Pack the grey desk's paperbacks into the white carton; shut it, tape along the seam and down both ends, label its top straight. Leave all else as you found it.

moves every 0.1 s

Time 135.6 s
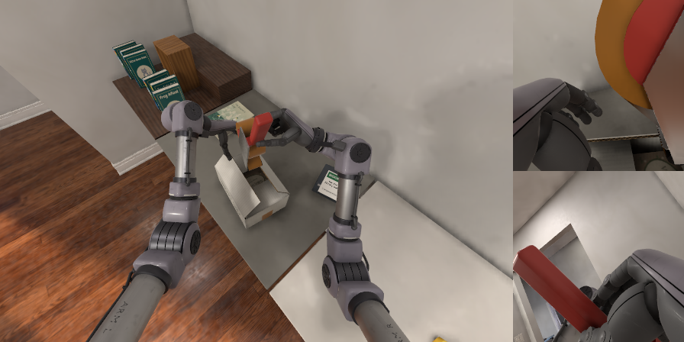C558 R499588329406511467466449579015t515525625i521556625m505555625r488543555l472540551e552637256 L484633355540589476433511427087t515505624i525402625m505402625r485402622l462407607e451618274 E500558

hold
L500500501
hold
hold
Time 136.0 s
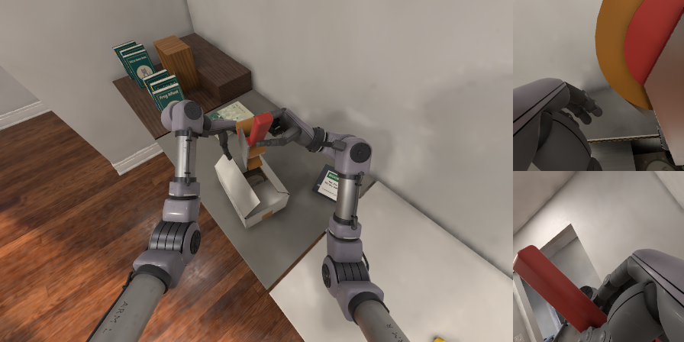C558 R499588329406511467466449579015t515525625i521556625m505555625r488543555l472540551e552638256 L484633355540589476433511427087t515505624i525402625m505402625r485402622l462407607e451618274 E500558

R499501503501497502500 L499500501
R497502505502493505500 L498500502
R497501506503490507500 L497500503500499500500
R498499506503491508500 L497499503
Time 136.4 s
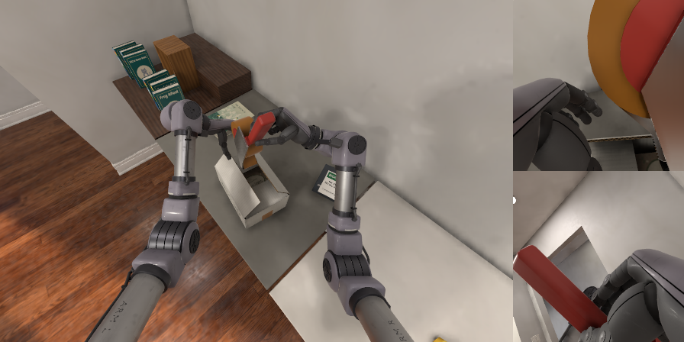C558 R498588330410506458462445574015t515525625i521556625m505555625r488543555l472540551e553635259 L483633356540589477433511426087t515505624i525402625m505402625r485402622l462407607e450618274 E500558

R500498504502494505500 L498500502
R500499502
hold
R500499500501500501500t503542481i498476488m500486492
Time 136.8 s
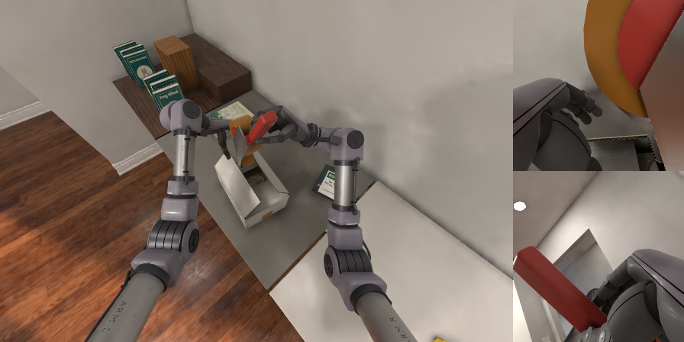C558 R498588331411503455461443572015t515525625i521556625m505555625r488543555l472540551e553633261 L482633356540589477434511426087t515505624i525402625m505402625r485402622l462407607e450617275 E500558

R500499500
hold
hold
L500508500
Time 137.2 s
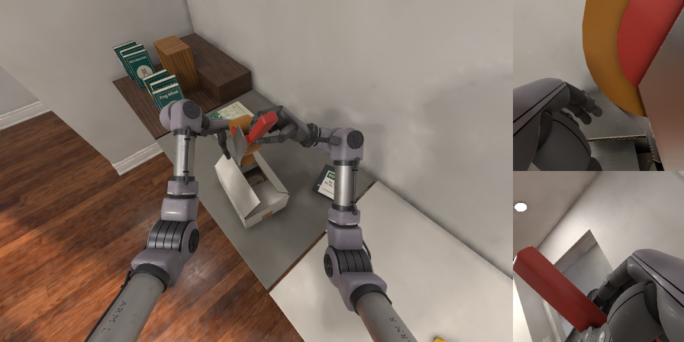C558 R498588331411503454461442572015t515525624i521556625m505555625r488543555l472540551e553633261 L482633356540589477434511426087t515505624i525402625m505402625r485402622l462407607e450617275 E500558

L500518500t500498500i500501500m500501500r500501500l500499500
L500518500t500497500i500502500r500503500
L500508500t500488501i500506501m500503500
L500501501t500499500i500502500m500502500
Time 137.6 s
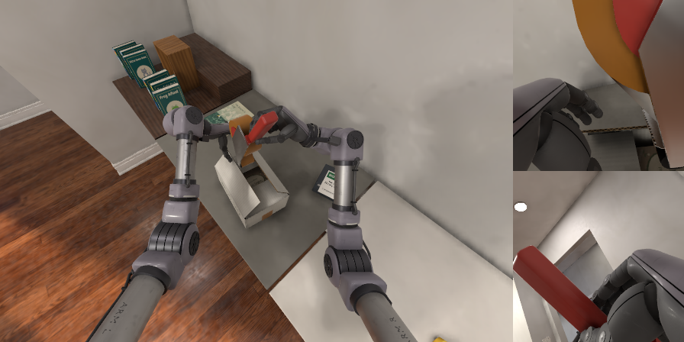C558 R498588331411503455461443572015t515525624i521556625m505555625r488543555l472540551e553633261 L482638356540589477434511426078t515498625i525406626m505404625r485403622l462406607e450619274 E500558

hold
hold
Li500499500
L500505500r500502500
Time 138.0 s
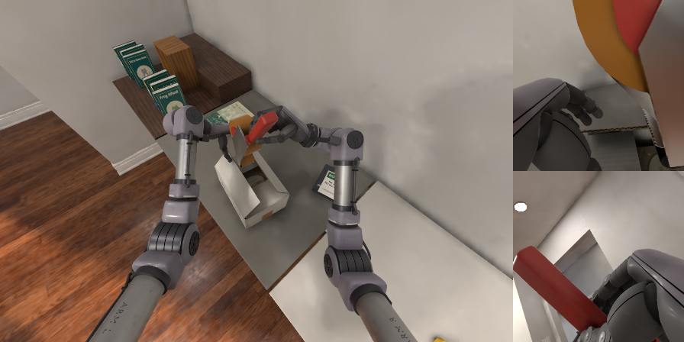C558 R498588331411503455461443572015t515525624i521556625m505555625r488543555l472540551e553633261 L482638356540589477434511426082t515501624i525405626m505404625r485404622l462406607e450619274 E500558

L500512500
R498506501500500499500 L500520500
R497515502499500498500 L500524500
R496524503498500498500 L500527500
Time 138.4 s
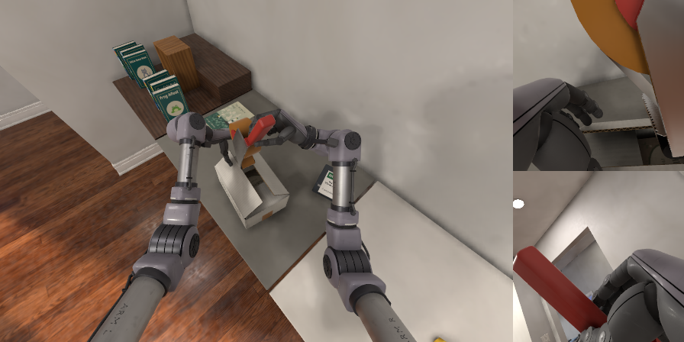C558 R497592332411504455460444573015t515525624i521556625m505555625r488543555l472540551e553633260 L482646357540589477434511426082t516502624i525405626m505404625r485404621l462406607e449621272 E500558

R497527503497500498500 L500528499t499500500
R497528503497500498500 L501526498
R497528504498501498500 L501523498
R498527503498501498500 L501517498t498500500
